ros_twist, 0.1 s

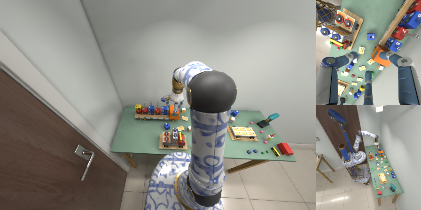R 477 73 249, -4 1 -100, 100 -2 -4, 61, tips 0 -38 147, 33 19 147, -33 19 147. Base. Camera 18 155 798, 66 4 -75, 6 -100 0

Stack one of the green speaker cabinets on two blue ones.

twist: {linear: {x: -0.131, y: -0.250, z: -0.003}, angular: {x: 0.01, y: -0.06, z: -0.01}}
gripper: {position: 0.061}
thumb: {thumb_x: 0.000, thumb_y: 0.000, thumb_z: 0.000}
index: {index_x: 0.000, index_y: 0.000, index_z: 0.000}
middle: {middle_x: 0.000, middle_y: 0.000, middle_z: 0.000}
cmd_vel: {linear: {x: 0.000, y: 0.000}, angular: {z: 0.00}}
